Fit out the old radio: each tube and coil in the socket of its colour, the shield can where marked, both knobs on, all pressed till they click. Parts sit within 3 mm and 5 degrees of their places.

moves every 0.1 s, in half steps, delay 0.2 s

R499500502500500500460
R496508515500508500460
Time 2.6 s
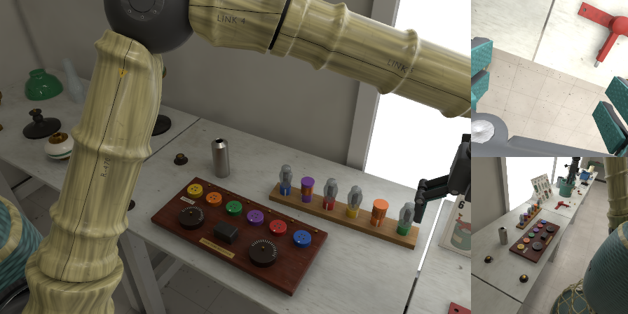C538 R583628361500600500587500452112e468537375

R493520538500518500460
R492536565500530500460
R491550585500540500500e496542579
R491556595500544500500e496552589
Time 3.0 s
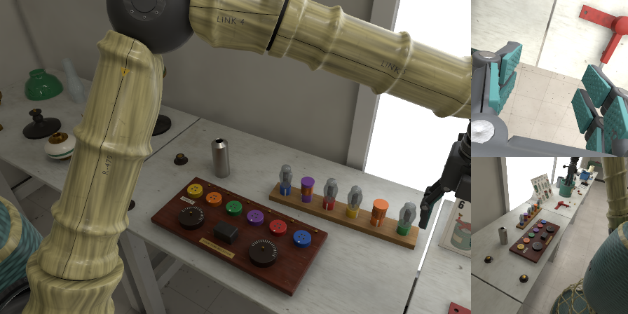C538 R582632368500600500581500441056e467540382

R494558597500546500500e495556586
R496558597500546500500e499558578
R503558595502546501500e502560574
R509558594502546501500e506564569
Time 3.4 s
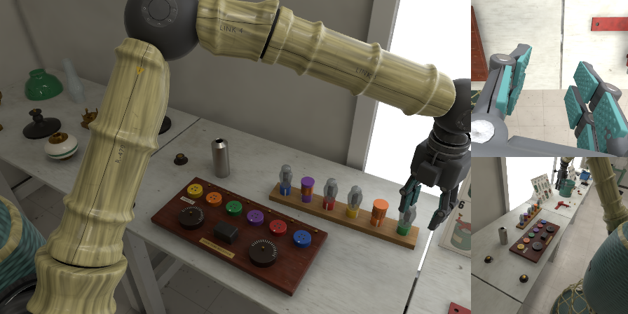C538 R581645389500600500556500417050e466552400

R515558594500546500500e510566564
R523558593500546500500e518570558
R533556590501546498500e526574551
R538558587501546498500e532576543
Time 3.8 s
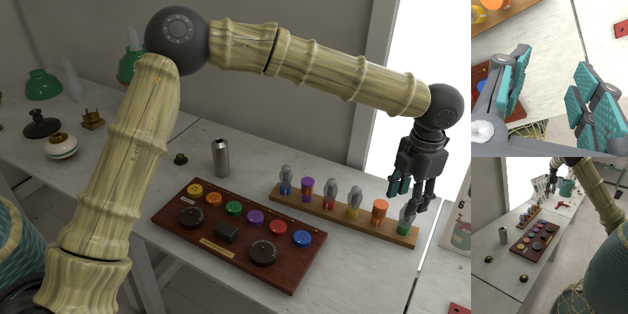C538 R584657409500600499524500403050e469567415

R542558582501544498500e537576537
R536552567501538498500e533566529
R524544547501530498500
R513526526503518500500
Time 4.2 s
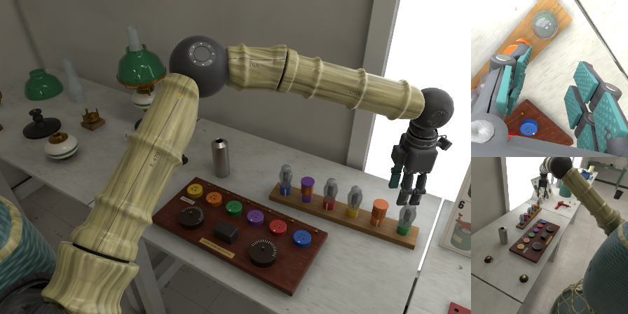C538 R592670427500600499492499400050e475583423

R505508509
R502498501
hold
hold
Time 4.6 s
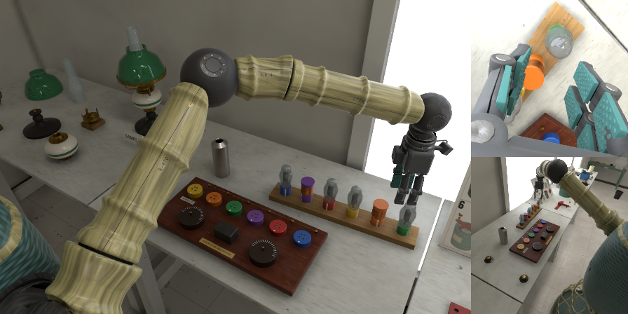C538 R594673430500600500484500401050e478587424

hold
hold
R498496499
hold
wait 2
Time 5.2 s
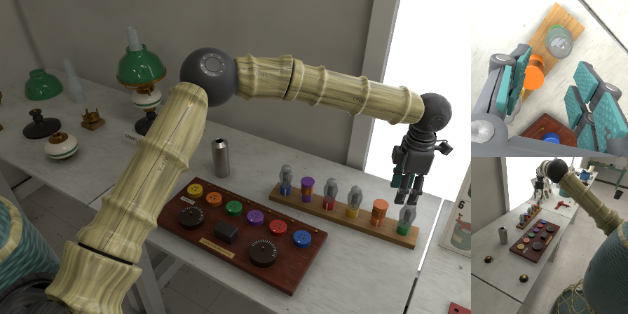C538 R594673430500600500484500401050e477586424

R512514494
R526530487
R530546485
R523552490e526534503
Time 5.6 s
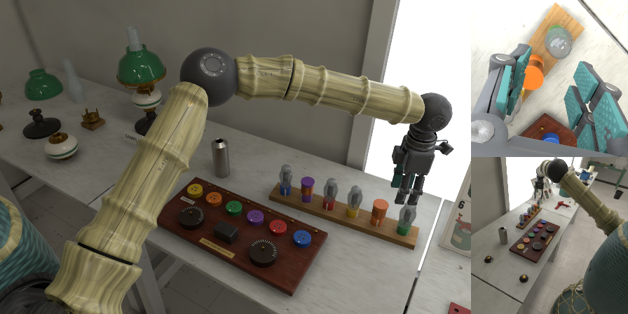C538 R596675429500600500484500401050e481588423

R512554494
R504552498498502499500
R498544499
R498530499
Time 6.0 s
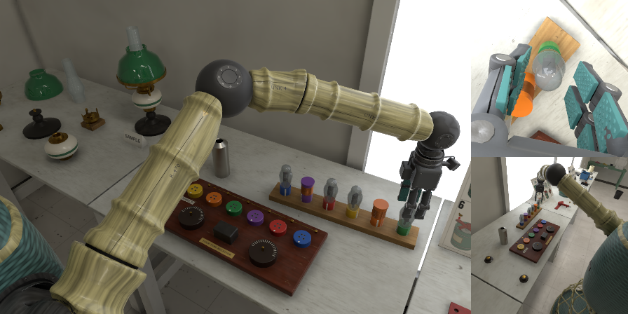C538 R600686428500600500484500401050e485595424

R497518500
R499512502501500498475
hold
R500502500
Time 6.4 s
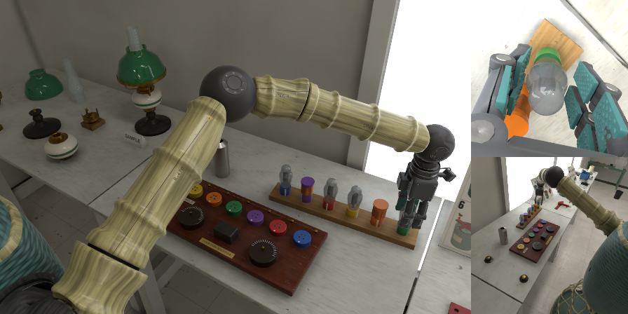C538 R600693427500600500484500401050e486597425

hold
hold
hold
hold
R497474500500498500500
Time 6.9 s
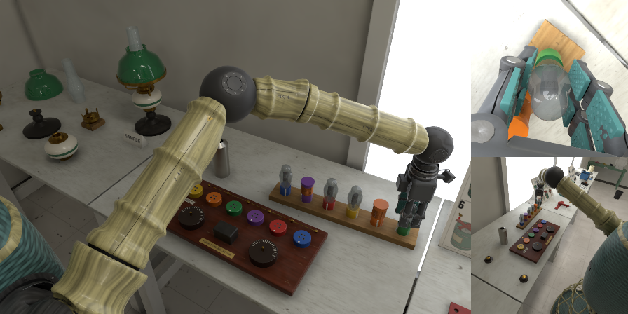C538 R600693428500600500484500401037e486597425

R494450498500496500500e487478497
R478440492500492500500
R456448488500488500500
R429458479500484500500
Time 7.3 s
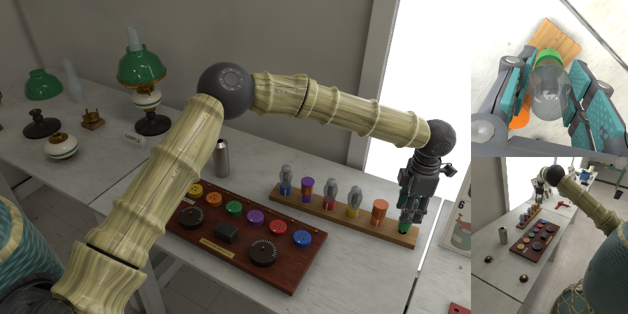C538 R598685427500600500487500401038e483592424

R410468471499482502500e423444507
R397478469499480502500e416450509
R394488469499478502500e414450505
R393494468499478502500e416452502
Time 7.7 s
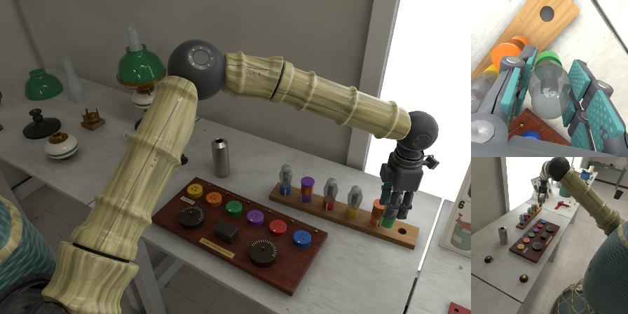C538 R581678421501600501500501400037e467580425

R393496468499480502500e416456499
R391498476499480502500e421444483
R390498486499478502500e434420452
R390496496499478502500e444404429
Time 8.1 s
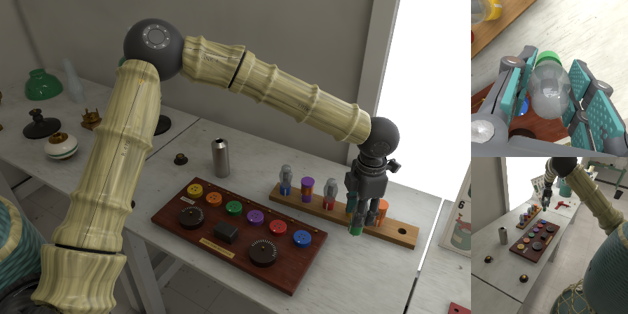C538 R558678415501600501515501401037e449569424

R391496508499480502500e451406417
R393496525499480502500e458416418
R396496537499478502500e466428421
R402496549499478502500e467444435
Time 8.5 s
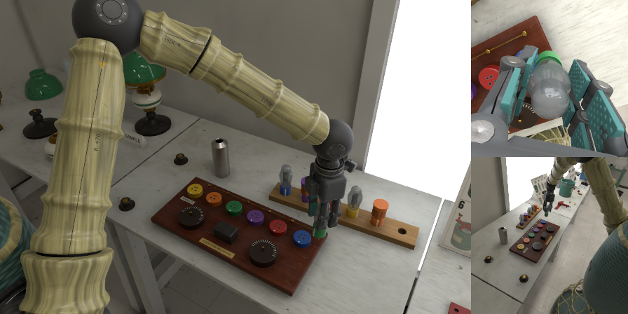C538 R534678417501600500531500405037e437549408

R407496559500480503500e472460449
R412498568502480501500e468474469
R417498575502478501500e476480476
R417498577502478501500e490482474
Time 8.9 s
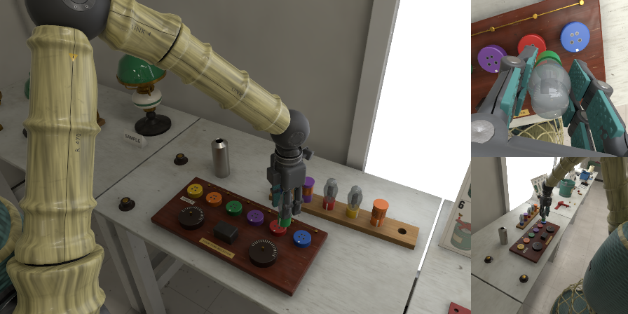C538 R514677429501600500545499411037e429540397

R420500577500480503500e498486478
R425502578502480501500e505488481
R427504575502480501500e502496494
R440508559502484501500e507500498
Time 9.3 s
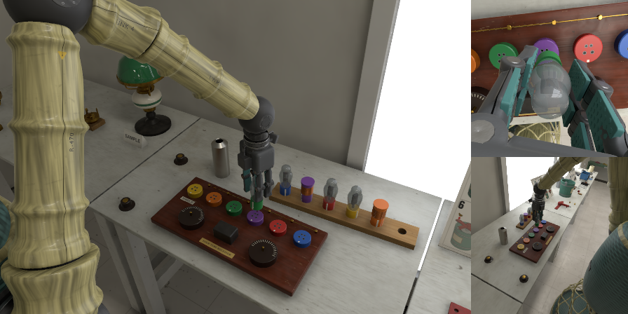C538 R497677445501600499559499419037e427537393

R459510542502490501500e518500497
R481508521502494501500e521500496
R495502506
hold
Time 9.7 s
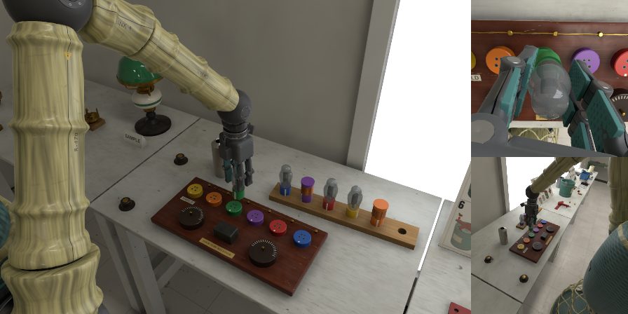C538 R488679455501600500566499425037e428537393

hold
R500500500
hold
R500502500
hold
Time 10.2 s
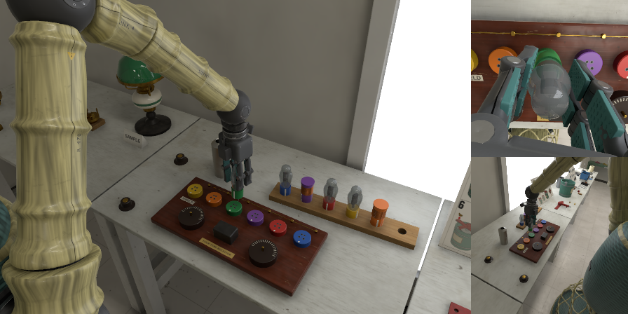C538 R488679455500600500566500425037e429537393

hold
R500500500
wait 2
R489508491
R478518482
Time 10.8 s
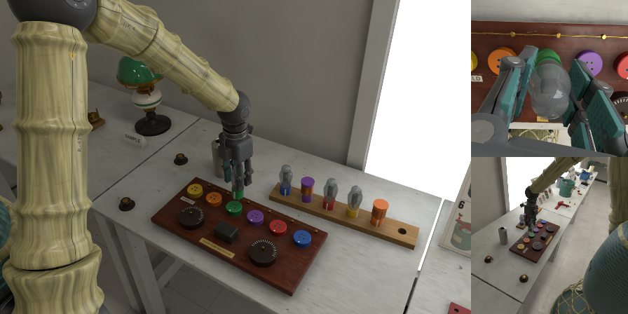C538 R488680455500600500566500425037e429537393

R481522485
R492522494
R498520499
R500516500
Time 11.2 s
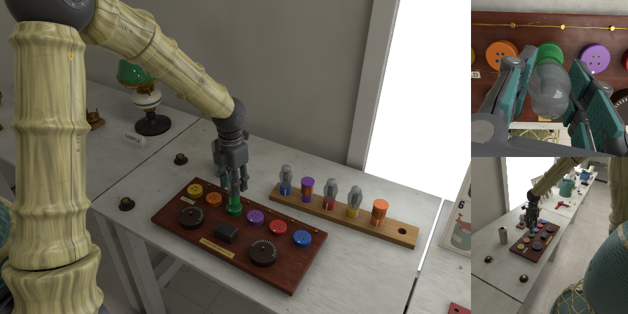C538 R485684452500600500566500425037e429538394

R498508499
hold
hold
hold
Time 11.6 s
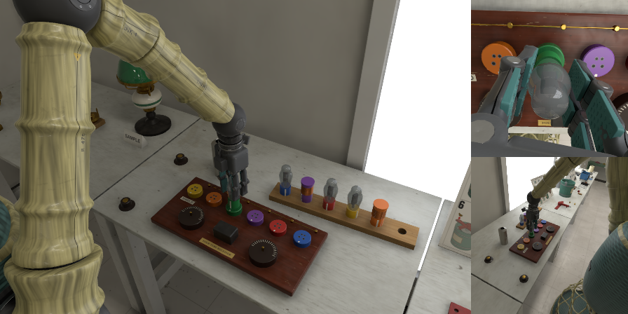C538 R485686452501600500566500425037e430538395

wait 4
R497508500
R497518500
R500522500
R502524501
R503530503
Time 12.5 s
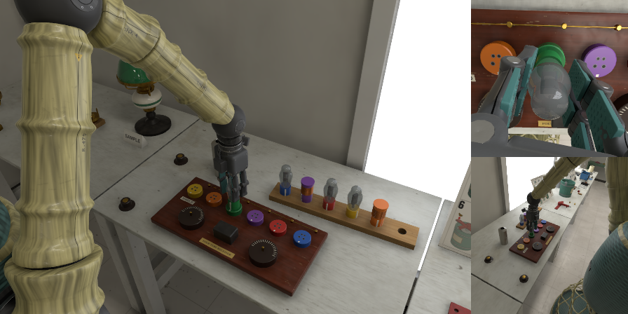C538 R484687452501600500566500425037e430539396

R503532503
R503534503
hold
R503526503
R503516503
R503508503
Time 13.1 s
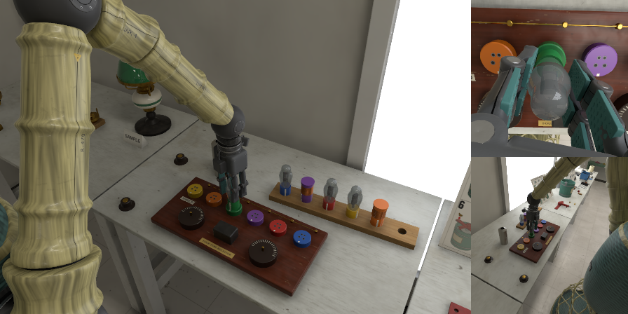C538 R484687452501600500566500425037e430539396

R503502503
R503500503
hold
hold
R503498503
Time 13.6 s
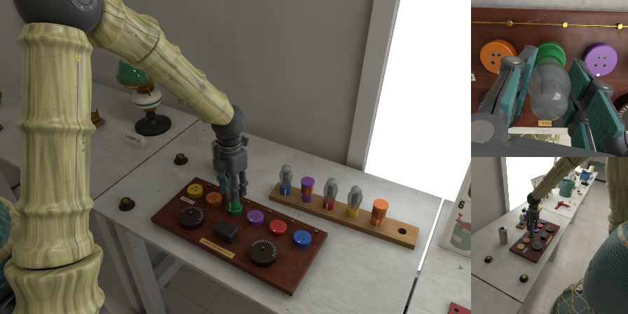C538 R484687452500600500566500425037e430539395

R503496503
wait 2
R503496503500500500512
hold
R503496503
R500492500
R500474500
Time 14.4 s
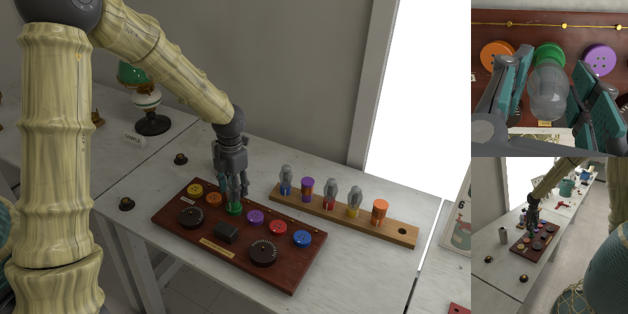C538 R485687452500600500566500425049e430539395

R500454503500498500500
R512450514500490500500
R526458531500482500500
R548476552499474502500e540512511
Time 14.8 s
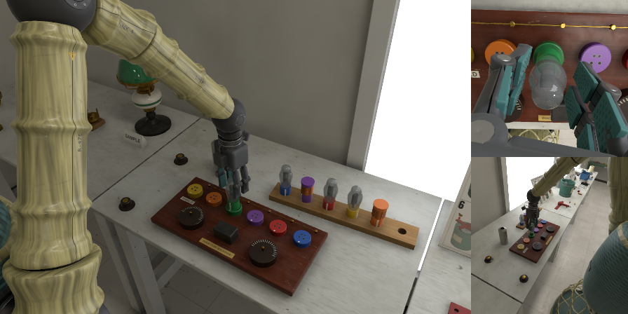C538 R485680453500600500567500426049e428536391

R566488565500470500500e561522526
R582492558500468500500e578524521
R592494538502466501500e587522510
R597496514502466501500e589518494
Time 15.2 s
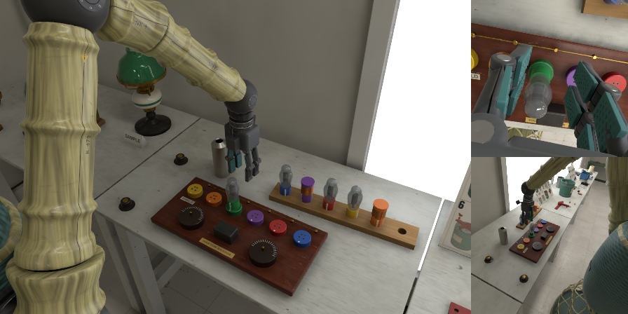C538 R496675464500600500580500441049e440540395

R596498495501468498500
R576506489501476498500
R550514492501482498500
R524510496501490498500
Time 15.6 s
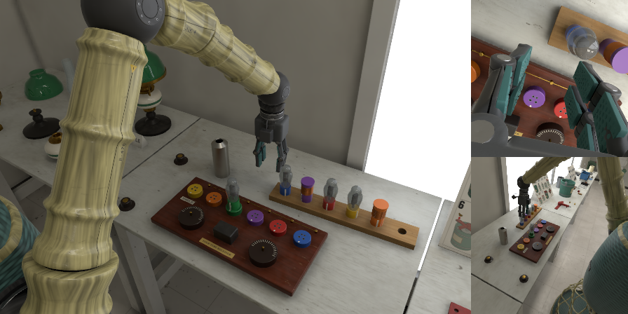C538 R517674466500600500592500462049e458543393

hold
hold
hold
R506518515
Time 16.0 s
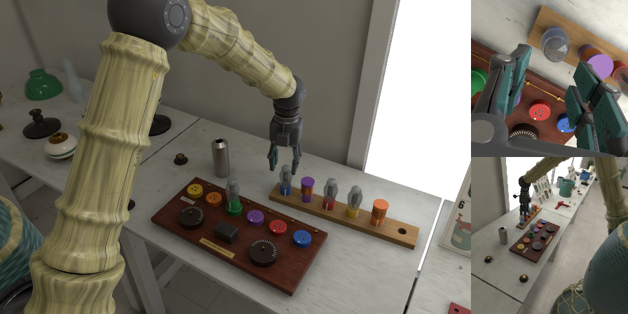C538 R522676465500600500595500467049e461544392

R510536529
R510554529
R508558519
R504550508
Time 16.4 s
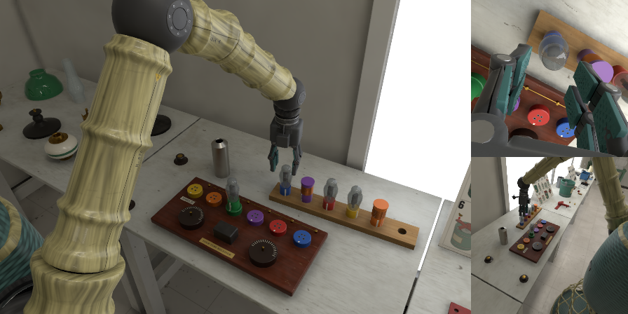C538 R523681469500600500595500467049e464549398

R500540503
R498526499
R498514499500502500476
R500506500
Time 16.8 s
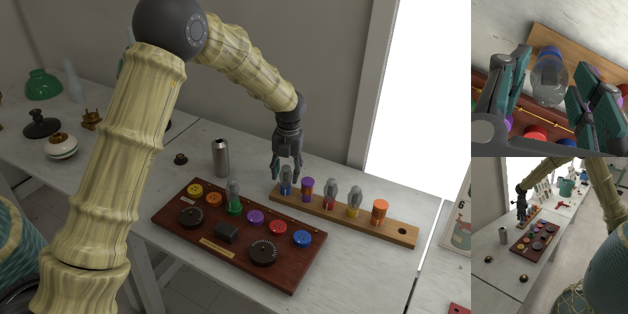C538 R524692471500600500595500467049e467554402

hold
hold
hold
hold
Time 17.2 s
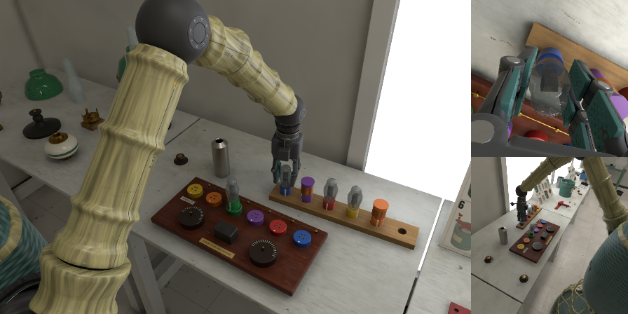C538 R524693471500600500594500467037e468554402

hold
R500480500
R498460496
R495452481500508500500
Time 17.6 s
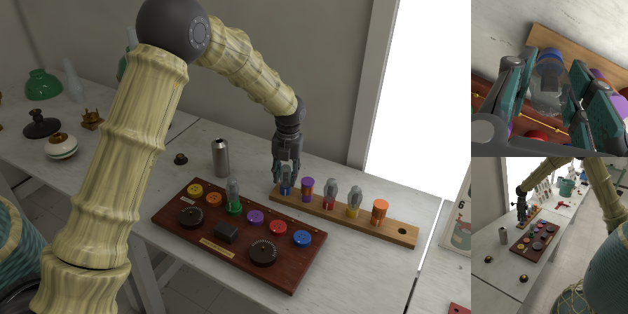C538 R524692471500600500594500466037e467554402

R488458460500516500500
R486468435500520500500
R484476415500524500500
R489482404499526502500
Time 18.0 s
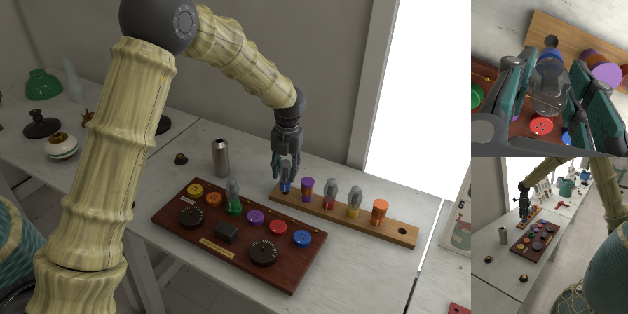C538 R522683463500600501591500458037e462546394

R502484404497528500500e474466462
R520486408497528500500e485474465
R536486414497526500500e499482466
R549488419500526500500e511488470
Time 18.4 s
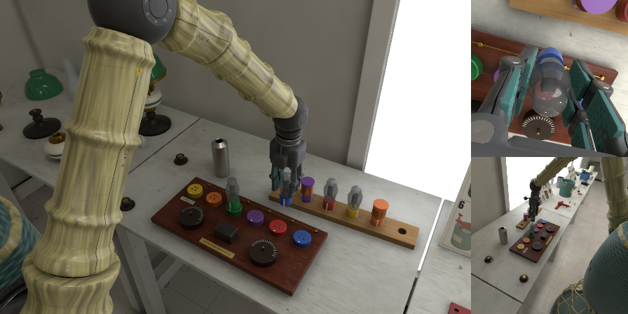C538 R522679442500600500580500440037e458538385

R553492430500524500500e516494477
R543500447498520499500e518500487
R528508466498514499500e514504496
R514508483
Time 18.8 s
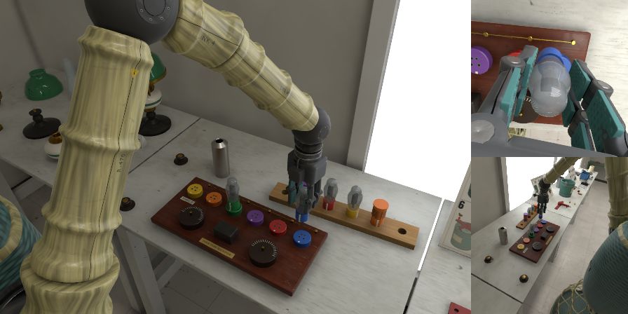C538 R532678427500600501568501427037e461536379

hold
hold
hold
R489502491500502500500
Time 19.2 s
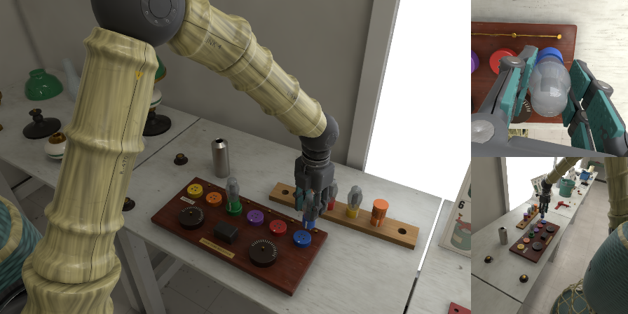C538 R534679425500600500566500425037e462537379

R479506481
R478510480
R483516483
R490518490
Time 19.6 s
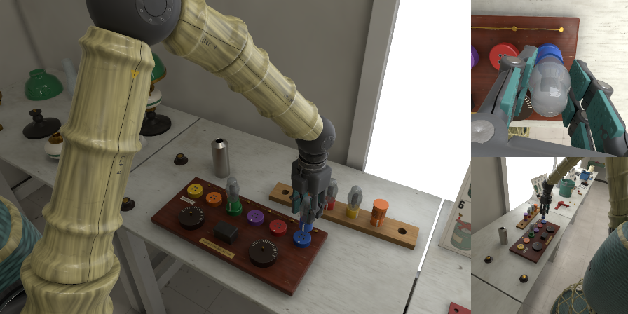C538 R531680422500600501566500424037e461536377

R497516497
R500512500
R500510500
R498506499
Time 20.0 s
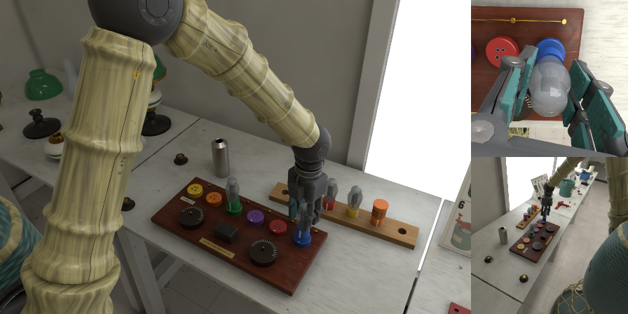C538 R530684421500600500566500424037e462536378

hold
hold
R500510500
R500520500
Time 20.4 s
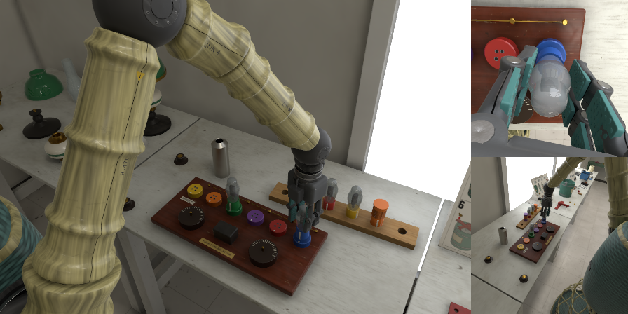C538 R530685421500600501566500424037e463537378

R500522500
R500520500
R498524499
R498528499
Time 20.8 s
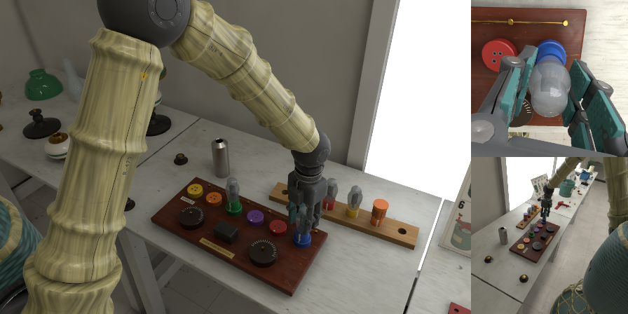C538 R530687421500600500565500424037e465538379

R498530499
R498528499
R498520499
R498512499
R498504499
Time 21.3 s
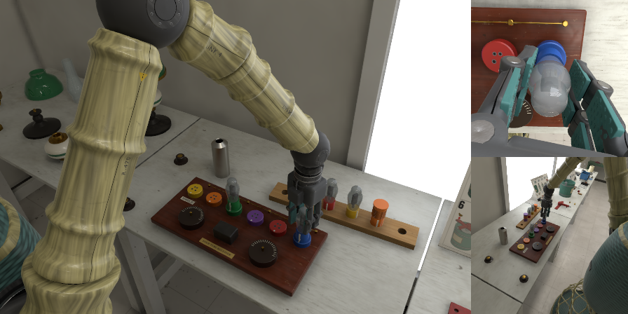C538 R530687421501600501565500424037e464538379

R498498499
R498496499
hold
hold
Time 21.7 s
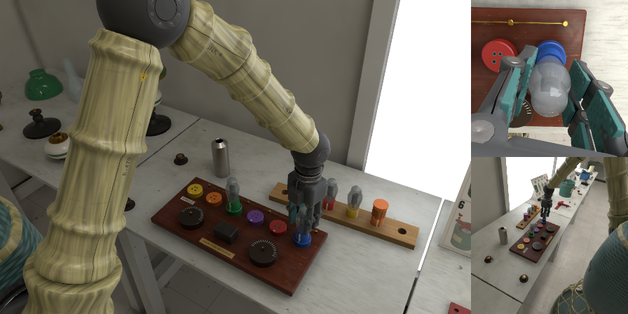C538 R530687421500600501565500424037e464538379

R498496499499500502512
R498498499
R500496500
R499492502
R499474502
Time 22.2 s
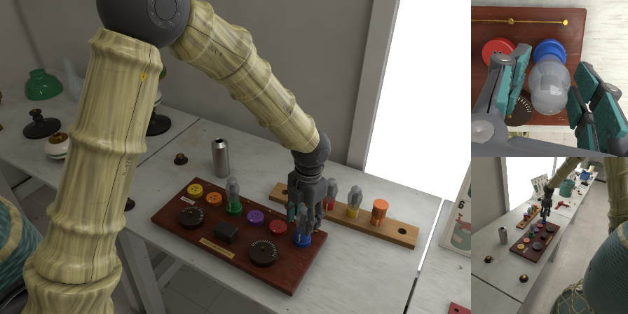C538 R530686421500600500565500424049e464537379

R502452501
R508438506500496500500
R520440513500492500500
R542456528500488500500
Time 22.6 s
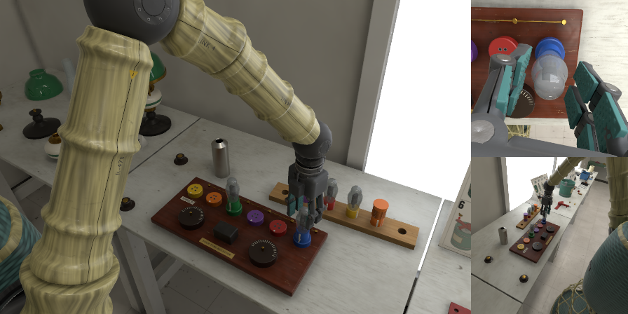C538 R530678421500600500566500425049e460534375

R561474542500486500500
R576492548500486500500
R585502550500486500500
R592506538500484500500e568542524
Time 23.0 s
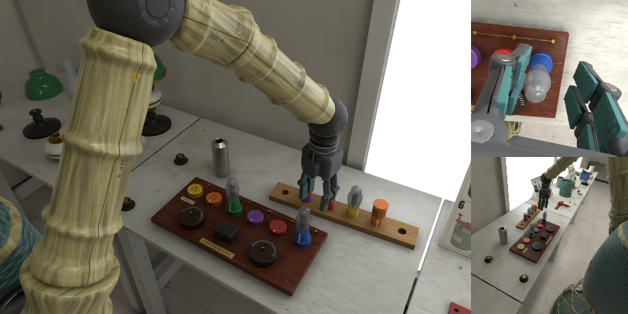C538 R543671429500600500573500432049e466537376

R596508524501484498500
R599508508501484498500
R600510493501484498500
R594518485501486498500
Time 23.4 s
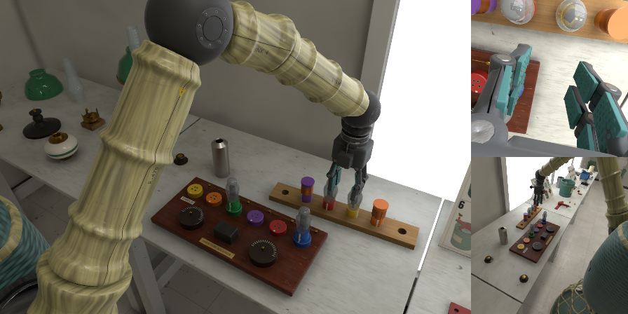C538 R563672435499600500581500441049e482546379

R582530484501488498500
R554538490501490498500
R528538494501492498500
R507522498
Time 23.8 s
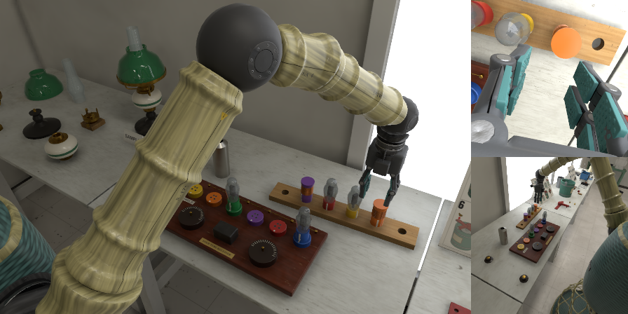C538 R581678432499600500586501449049e496555377

hold
R497498500
hold
hold
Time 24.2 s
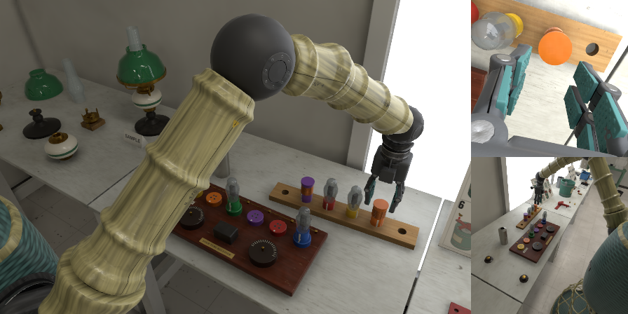C538 R582681432500600500587500450049e498557377

hold
R507510513500498500500
R513522526
R514538527
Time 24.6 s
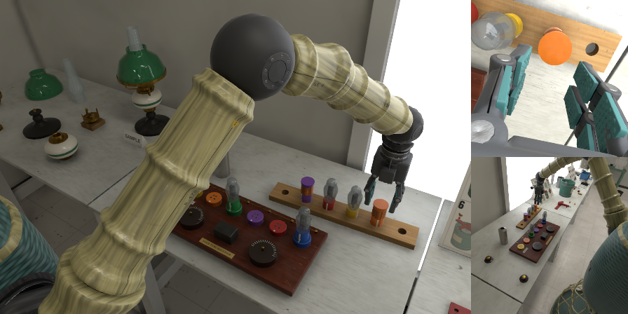C538 R582682433500600501587500451049e499558378

R509542517
R504534508
R499524502
R498516499
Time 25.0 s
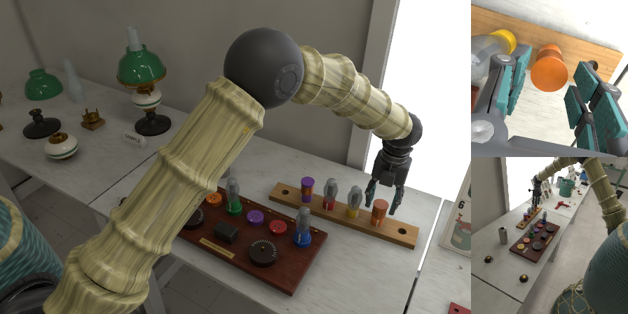C538 R585690437500600500587500451049e502564382

R498510499500500500474
R500504500
R499502502
hold
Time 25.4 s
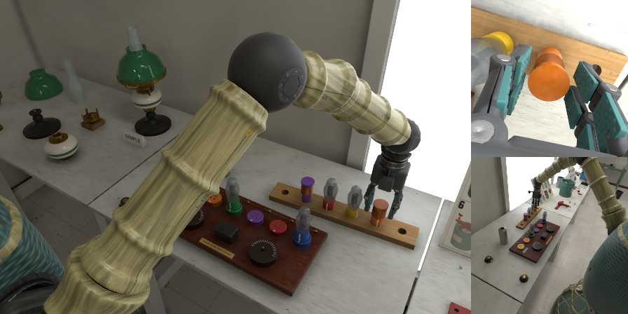C538 R585693437500600500587500451038e503565383

hold
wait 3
R498474499
R498448499
R497428500
